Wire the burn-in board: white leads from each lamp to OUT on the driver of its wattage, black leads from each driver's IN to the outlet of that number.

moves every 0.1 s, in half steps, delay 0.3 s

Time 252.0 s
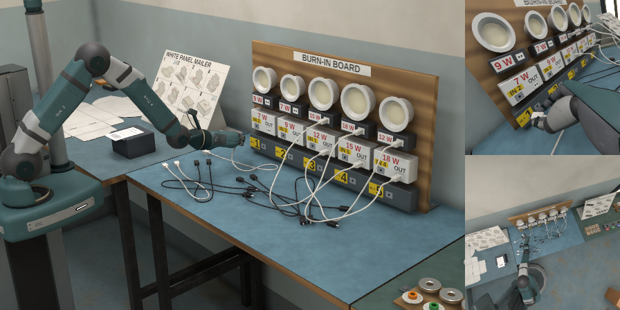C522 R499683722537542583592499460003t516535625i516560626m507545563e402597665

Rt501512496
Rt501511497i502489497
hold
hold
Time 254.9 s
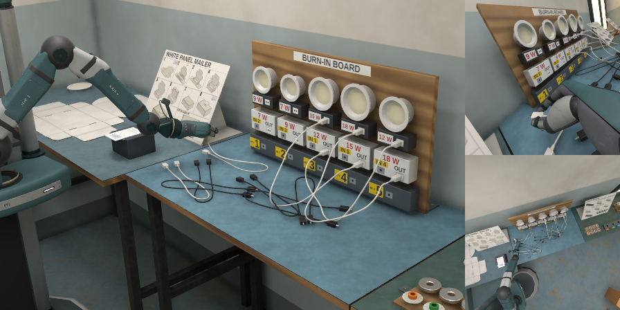C522 R475681743543544579588499453003t516535625i516561626m507545562e371596691

R591476387494518504500t501516495i503484495
R592476385494518504500t501518494i503482494
R591476387495518502500t501519493i503481493
R591478387495516502500t502521493i503479492
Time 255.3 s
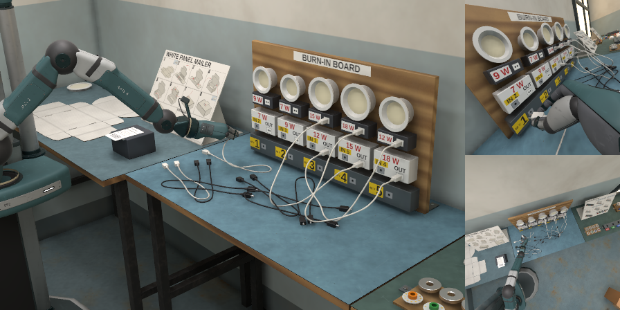C522 R495676720552548570581499441003t516535625i515561626m507545562e376599684

R592480391494514504500
R585494421497510503500
R577510460497506501500
R563522498497500501500
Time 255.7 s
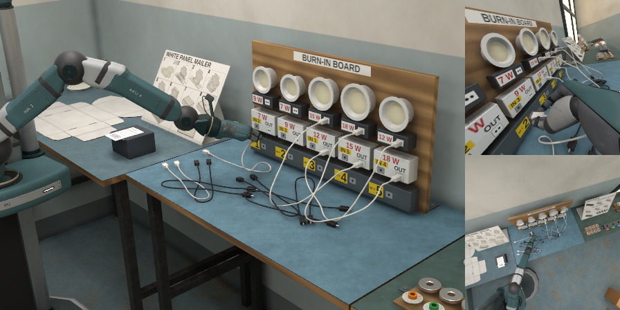C522 R512672701558552563574499433002t515535625i516560626m507545562e384606677

R549524518500498500500
R536518524501498498500
R528510521501498498500t501519493i503480493
R517502513t501513495i503486495
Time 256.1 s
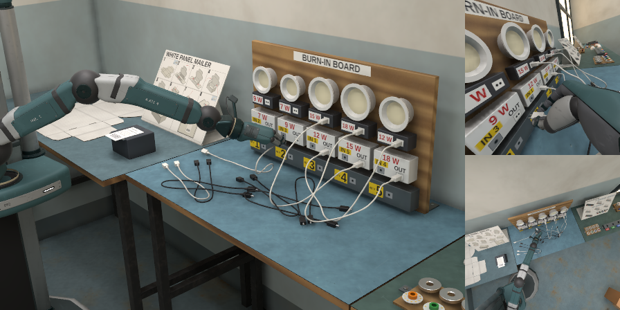C522 R530672689560555558571499429002t516536625i515560626m507545562e393620674

Rt501510497i502489497
hold
R500500500
hold
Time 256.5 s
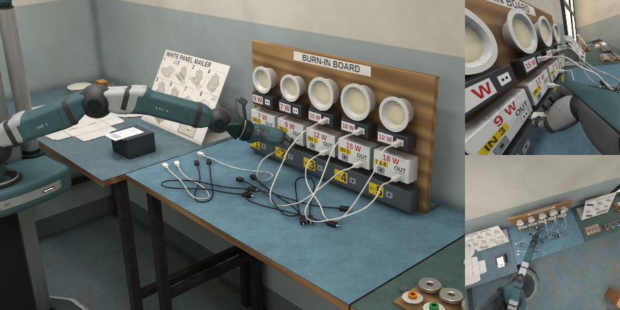C522 R536675693559555559572499430002t515535625i515561626m507545562e398630675

hold
hold
R506500502497498501500
R511500506495498502500
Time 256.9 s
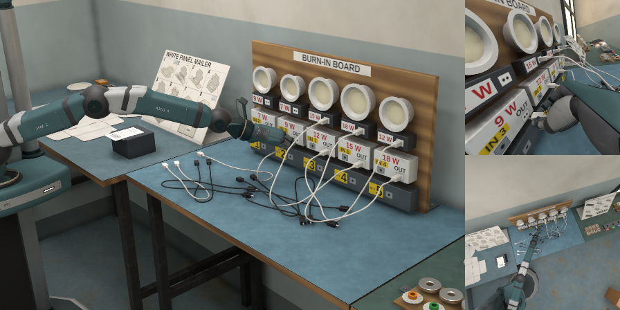C522 R537675693559555560572499430003t515535625i516561627m507545562e398630675

R511500506
R507498505
R504498501500500500500
R503500503
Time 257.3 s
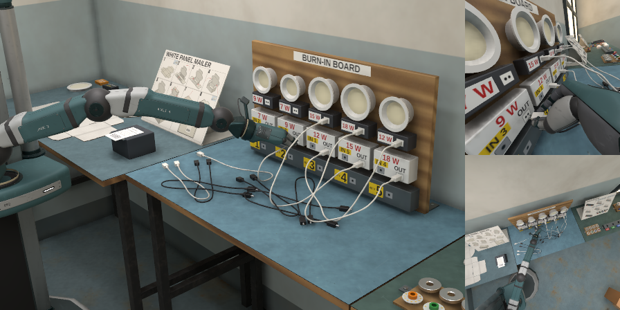C522 R538675694558556559573498431003t515535625i516561627m507545562e398632676

R503500503
R505500504
R505500504
Rt501512496i501488496
